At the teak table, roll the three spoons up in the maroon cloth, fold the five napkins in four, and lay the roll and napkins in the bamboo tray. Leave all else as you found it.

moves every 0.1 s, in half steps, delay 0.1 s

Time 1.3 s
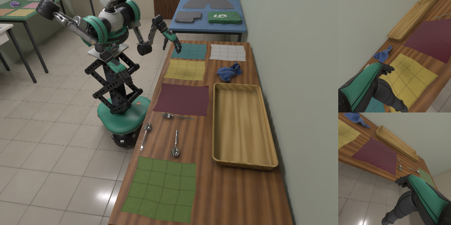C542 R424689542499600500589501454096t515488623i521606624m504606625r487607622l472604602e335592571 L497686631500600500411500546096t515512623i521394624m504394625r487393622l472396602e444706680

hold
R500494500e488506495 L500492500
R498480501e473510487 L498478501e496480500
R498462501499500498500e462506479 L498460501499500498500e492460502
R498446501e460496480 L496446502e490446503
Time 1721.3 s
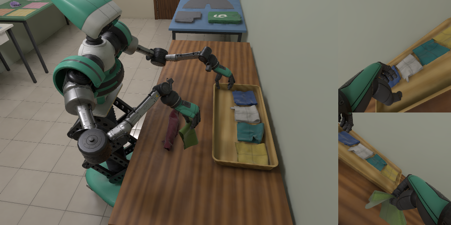C542 R519678433510599498598490486000t513537625i517551626m504551626r487547621l472549610e435645373 L570686512507600499401507514039t515480624i521426625m504426625r488425622l472423609e480668567

Re518534495 Le522536500
Re518536495 Le522536500
Re519536497 Le522536500
Re521534496 Le524534499
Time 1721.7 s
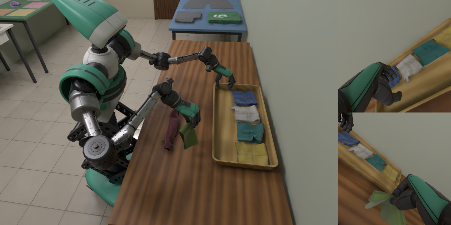C542 R519678433510599498598490486000t513537625i517551626m504551626r487547621l472549610e438652372 L571686512507600498401507514039t515480624i521426625m504426625r488425622l472423609e484675567

Re523536497 Le524536499
Re524538499 Le526536498
R500500500e524536499 L500500500e525534496
Re522532500 Le522530495
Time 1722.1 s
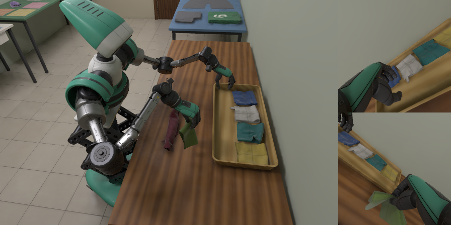C542 R519678433510599498598490486000t513537625i517551626m504551626r487547621l472549610e442659371 L571686512507600499401507514039t515480624i521426625m504426625r488425622l472423609e489682567

Re518524500 Le518524495
Re513518500 Le514516497
R500502500 L499502498
R500502500e507510501 Le506508499
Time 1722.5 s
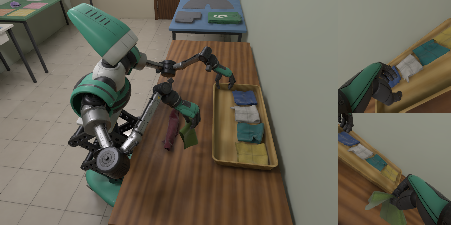C542 R519678433510599498598490486000t513537625i517551626m504551626r487547621l472549610e446664371 L571686512507600499401507514039t515480624i521426625m504426625r488425622l472423609e493687566

L500502500
hold
hold
hold
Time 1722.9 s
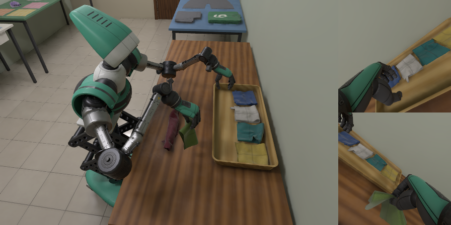C542 R519678433510599498598490486000t513537625i517551626m504551626r487547621l472549610e447666371 L571686512507600499401507514039t515480624i521426625m504426625r488425622l472423609e494688566

hold
hold
hold
hold
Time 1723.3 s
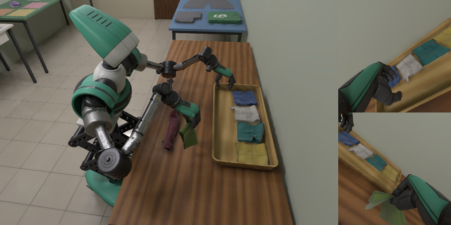C542 R519678433510599498598490486000t513537625i517551626m504551626r487547621l472549610e447665371 L571686512507600499401507514039t515480624i521426625m504426625r488425622l472423609e494688566

hold
hold
hold
hold
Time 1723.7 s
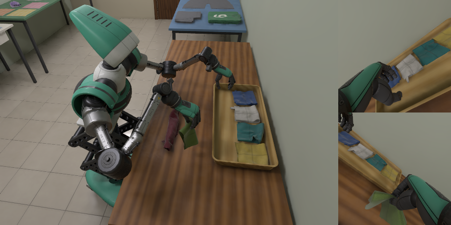C542 R519678433510599498598490486000t513537625i517551626m504551626r487547621l472549610e447665371 L571686512507600499401507514039t515480624i521426625m504426625r488425622l472423609e494688566

hold
hold
hold
hold
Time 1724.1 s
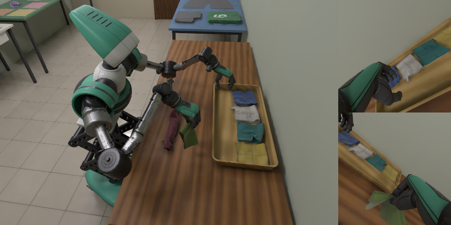C542 R519678433510599498598490486000t513537625i517551626m504551626r487547621l472549610e447666371 L571686512507600499401507514039t515480624i521426625m504426625r488425622l472423609e494688566

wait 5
R499504503t503522492i503487495
R499510503t503519493i503488496m500494497
R498518505t503518494i502489496m500495497
R497526506t502517494
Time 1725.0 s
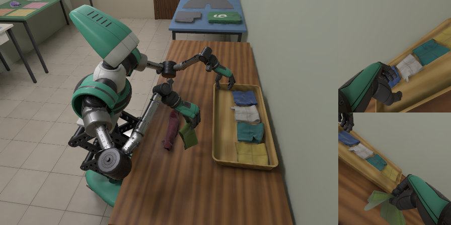C542 R519679433510599498598490486000t515537626i520551626m504551626r487547621l472549610e447666371 L571686512507600499401507514039t515480624i521426625m504426625r488425622l472423609e494688566

R497532508t502516495i500490497
R497534508502502499500t501515495m501495498
R498534505
R499532503
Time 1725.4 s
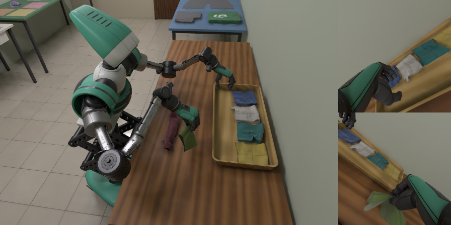C542 R519685435510599498598490485000t515536626i522550626m504551626r487547621l472549610e446668371 L571686512507600499401507514039t515480624i521426625m504426625r488425622l472423609e494688566

R501528502
R503526501t501515495i498493497
R504524500
R506524499
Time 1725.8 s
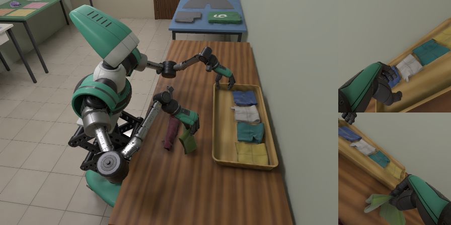C542 R519691435510599499598490485000t515535626i522549625m504551626r487547621l472549610e445670371 L571686512507600499401507514039t515480624i521426625m504426625r488425622l472423609e494688566

R508522498
R511522499
R513520500
R513522500
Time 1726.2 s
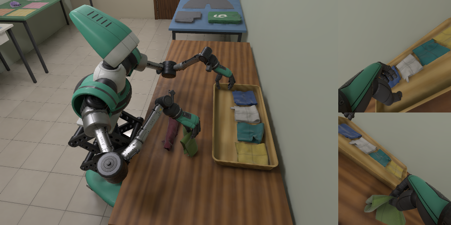C542 R521696435510599499598489485000t514535626i521548625m504551626r487547621l472549610e444672371 L571686512507600499401507514039t515480624i521426625m504426625r488425622l472423609e494688566

R513520500
R514520497
R516520496499500498500
R519520497
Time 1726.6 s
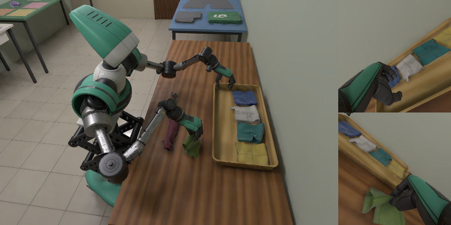C542 R524700435510599499598490485000t514535626i521548625m504551626r487547621l472549610e444674372 L571687512507600499401507514039t515480624i521426625m504426625r488425622l472423609e494688566

R523520497499500498500t502515496
R525518496498500496500
R526516498500500496500
R525514496e506500503
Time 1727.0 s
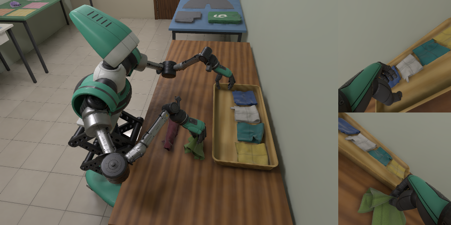C542 R528704434512599498598488485000t514535626i521548625m504551626r487547621l472549610e446676373 L571687512507600499401507514039t515480624i521426625m504426625r488425622l472423609e494688566

R525510496
R525504496499500498500
R526504498
R528502497
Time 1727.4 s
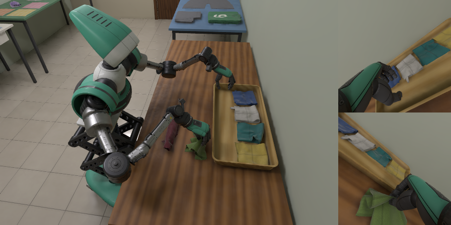C542 R533706433513599498598487485000t514535626i521548625m504551626r487547621l472549610e447676374 L571686512507600499401507514039t515480624i521426625m504426625r488425622l472423609e494688566

R527500495
R527500495
R527500495
R528500497
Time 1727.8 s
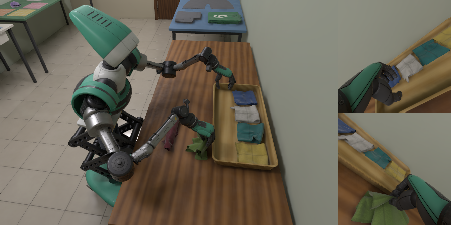C542 R539707432513599498598487485000t514535626i521548625m504551626r487547621l472549610e450677376 L571687512507600499401507514039t515480624i521426625m504426625r488425622l472423609e494688566

R528498497
R527500495
R525500496
R525500496
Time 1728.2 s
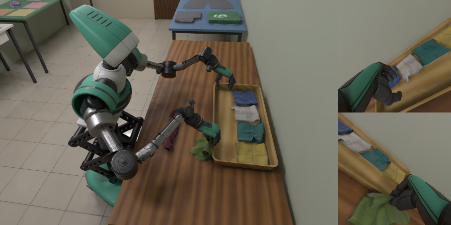C542 R545707432513599498598487485000t514535626i521548625m504551626r487547621l472549610e453677378 L571687512507600499401507514039t515480624i521426625m504426625r488425622l472423609e494688566

R525500496
R526500498
R528500497499500498500
R529500494
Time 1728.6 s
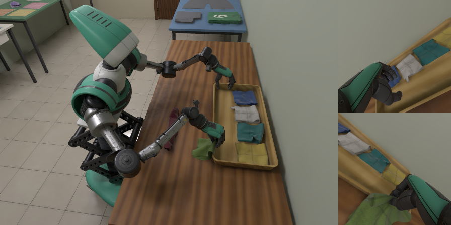C542 R550707431513599498598487485000t514535626i521548625m504551626r487547621l472549610e456678380 L571687512507600499401507514039t515480624i521426625m504426625r488425622l472423609e494688566

R527502495
R525502496
R524502499
R521500498
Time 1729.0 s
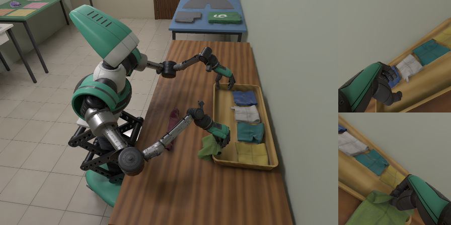C542 R555707430513599498598486485000t514535626i521548625m504551626r487547621l472549610e459678383 L571687512507600499401507514039t515480624i521426625m504426625r488425622l472423609e494688566

R514500497
R508498498
R504498498
hold
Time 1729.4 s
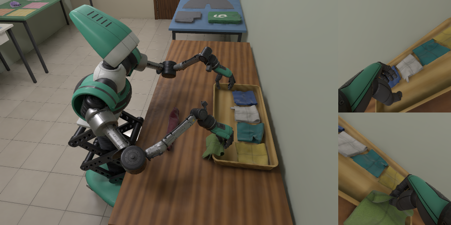C542 R559708430513599498598486485000t514535626i521548625m504551626r487547621l472549610e461678384 L571687512507600499401507514039t515480624i521426625m504426625r488425622l472423609e494688566

R500500500
hold
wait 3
R499498503
hold
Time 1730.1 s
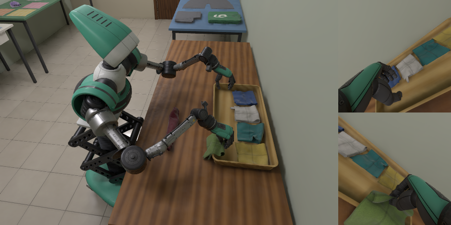C542 R559708429514599498598486485000t514535626i521548625m504551626r487547621l472549610e461678384 L571687512507600499401507514039t515480624i521426625m504426625r488425622l472423609e494688566

hold
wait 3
R503500501
R504500500
R509500500
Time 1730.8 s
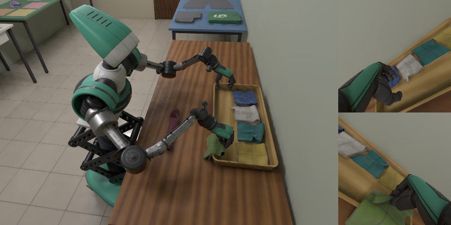C542 R559708430514599498598486485000t514535626i521548625m504551626r487547621l472549610e461678384 L571687512507600499401507514039t515480624i521426625m504426625r488425622l472423609e494688566

R512500498e508492503
R516500496
R519500497
R521502498
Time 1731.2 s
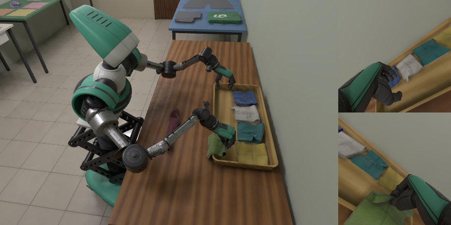C542 R562708429514599498598486485000t514535626i521548625m504551626r487547621l472549610e462677385 L571687512507600499401507514039t515480624i521426625m504426625r488425622l472423609e494688566

R521502498
R522502495
R523502497
R525502496
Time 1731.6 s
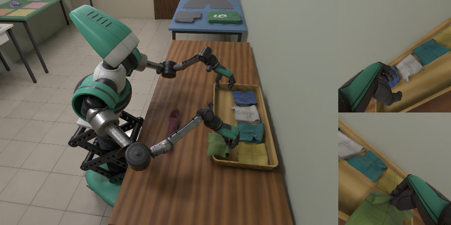C542 R566708429513599498598486485000t514535626i521548625m504551626r487547621l472549610e465677387 L571687512507600499401507514039t515480624i521426625m504426625r488425622l472423609e494688566

R523502497
R523502497
R521502496
R517502498
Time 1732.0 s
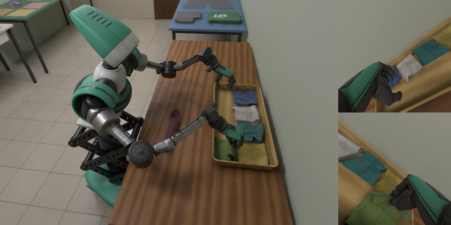C542 R571709428513599498598486485000t514535626i521548625m504551626r487547621l472549610e467677390 L571687512507600499401507514039t515480624i521426625m504426625r488425622l472423609e494688566

R514502497
R512504498
R511506499
R508508498499500498500
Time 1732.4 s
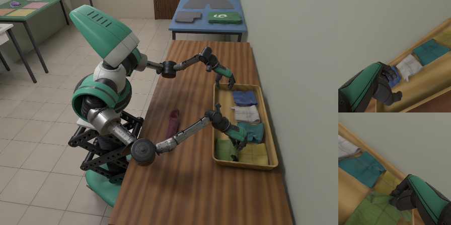C542 R574710428514599498598486485000t514535626i521548625m504551626r487547621l472549610e469677392 L571687512507600499401507514039t515480624i521426625m504426625r488425622l472423609e494688566

R508510498500500496500
R508512498
R508510498
R506508499499500498500
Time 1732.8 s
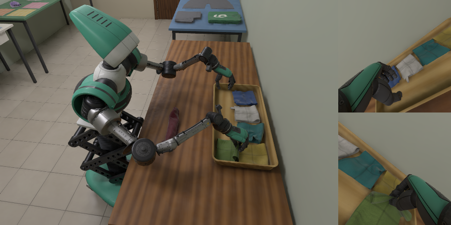C542 R576712427515599498598485485000t514535626i521548625m504551626r487547621l472549610e470678393 L571687512507600499401507514039t515480624i521426625m504426625r488425622l472423609e494688566

R504508500498500496500
R502506499
R502504499
hold
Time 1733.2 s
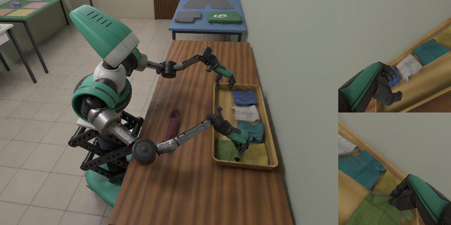C542 R577714427517599497597483485000t514535626i521548625m504551626r487547621l472549610e470679394 L571687512507600499401507514039t515480624i521426625m504426625r488425622l472423609e494688566

hold
hold
R502500499
R504502500501500497500
R506506499
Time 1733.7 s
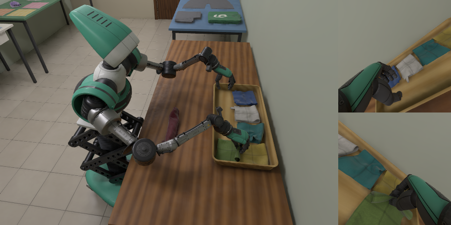C542 R578714427517599497597483485000t514535626i521548625m504551626r487547621l472549610e470679394 L571687512507600499401507514039t515480624i521426625m504426625r488425622l472423609e494688566

R508508498
R510510497499500498500
R511510499498500496500
R511508499
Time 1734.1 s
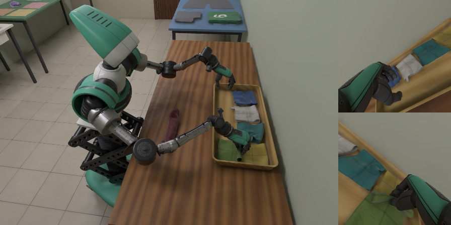C542 R579716427518598497597482485000t514535626i521548625m504551626r487547621l472549610e470679395 L571687512507600499401507514039t515480624i521426625m504426625r488425622l472423609e494688566

R511504499500500496500
R508500498500500496500t502512496i500497499m500498498r500502501l500503500
R508500498499500494500t501509498i500501500m500500499r500504501l500505500
R506498499498500492500t501501499i500510501m500507499r500508500l500510500
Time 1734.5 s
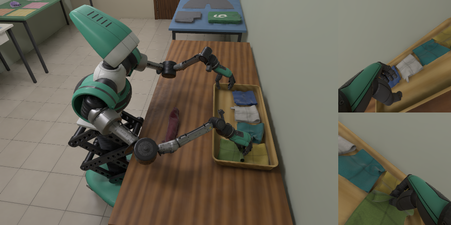C542 R582717426521598497597479485000t514535626i521548625m504551626r487548621l472549609e471680396 L571687512507600499401507514039t515480624i521426625m504426625r488425622l472423609e494688566

R507498501499500489500t501505499i500505501m500502500r500505500l500505500
R507494501499500489500t501499499i499510499m500508500r500508500l501506500
R508494498499500489500t500500499i500503499m500502500r500503500l501502500
R506496499499500489500t500494499i500507499m500506499r500508500l500507500
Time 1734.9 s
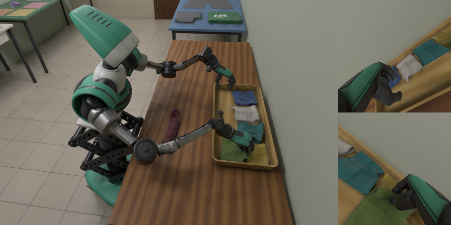C542 R583717426527596496595473485002t515538625i521555626m504555626r487555622l472557609e470681396 L571687512507600499401507514039t515480624i521426625m504426625r488425622l472423609e494688566

R506498499499500489500t500498500i500501500m500501500r500502500l500503500
R504496500499500489500t500493500i500506500m500506500r500507500l500507500
R504496498497500490500t500497500i500503500m500503500r500503500l500503500
R502496499t500492500i500508500m500508500r500508500l500508500
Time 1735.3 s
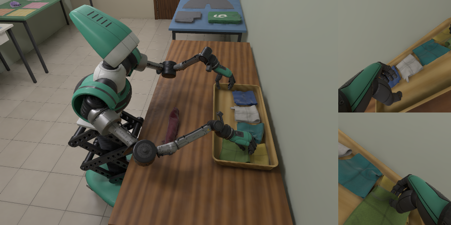C542 R585716426534594495593466486011t515534624i521560625m504560625r487561622l473563610e469682395 L571687512507600499401507514039t515480624i521426625m504426625r488425622l472423609e494688566

R502498499500500496500t500490500i500510500m500510500r500510500l500510500e498496496
hold
hold
hold
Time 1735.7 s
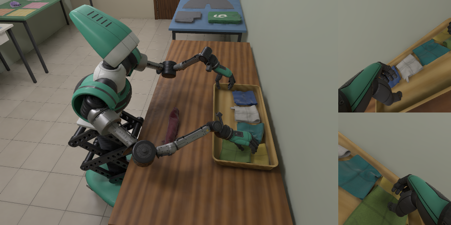C542 R586715426537593495592463486032t515523624i521571625m504571625r487571622l473574610e469682395 L571686512507600499401507514039t515480624i521426625m504426625r488425622l472423609e494688566

hold
hold
R500492500
R498484501
R498474501
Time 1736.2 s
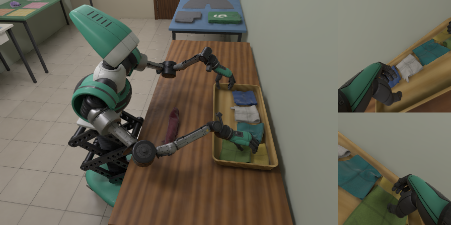C542 R586715426537593495592463486036t515522624i521572625m504572625r487573622l473575610e469682395 L571687512507600499401507514039t515480624i521426625m504426625r488425622l472423609e494688566

R499472503
R500470504
R500474504
R506478508499498498500
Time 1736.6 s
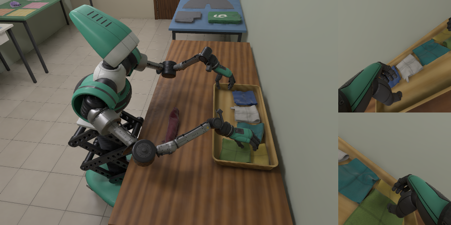C542 R586710426537593495592463486036t515522624i521572625m504572625r487573622l473575610e469680394 L571687512507600499401507514039t515480624i521426625m504426625r488425622l472423609e494688566

R514484513
R523488522498496496500
R531490529499496494500
R539490536500496491500
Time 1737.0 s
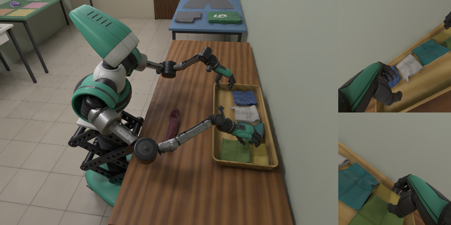C542 R588707428538592495591462487036t515522624i521572625m504572625r487573622l473575610e471679396 L571687512507600499401507514039t515480624i521426625m504426625r488425622l472423609e494688566

R542490537499494489500
R541492535497494490500
R536494531498496492500
R526494525499496494500
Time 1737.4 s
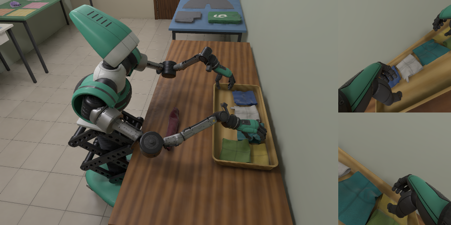C542 R597705436544590496589456491036t515522624i521572625m504572625r487573622l473575610e476679404 L571687512507600499401507514039t515480624i521426625m504426625r488425622l472423609e494688566

R518496518
R508498507
R502498504501500497500
hold
